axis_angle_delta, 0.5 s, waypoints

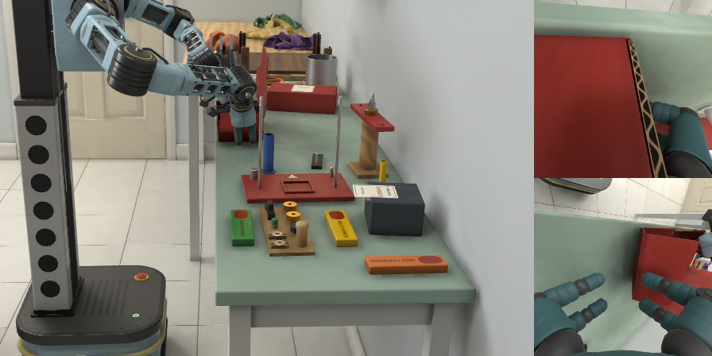R 453 -165 56, 10 64 -76, -8 77 64, 40, tips 19 -28 112, 19 28 112, -19 28 112, -19 -28 112. L 474 135 9, 56 8 -83, -4 100 7, 3, tips 19 7 108, 19 -12 105, -19 -12 107, -19 7 108. Base. Camera 327 -2090 644, 9 93 -35, 100 -9 2

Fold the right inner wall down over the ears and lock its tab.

right position: -0.5 6.1 -1.0; rotation: 0.97 0.23 0.02 4.6; thumb: 0.0 -0.1 0.0; index: 0.0 0.0 0.0; middle: 0.0 0.0 0.0; ring: 0.0 0.0 0.0
left position: 0.0 0.1 -0.8; rotation: 0.16 -0.97 0.20 2.8; gripper: 0.0; thumb: 0.0 -1.1 -1.0; index: 0.0 1.2 -1.1; middle: 0.0 1.6 -1.3; ring: 0.0 -1.6 -1.5
base: 0.0 0.0 0.0
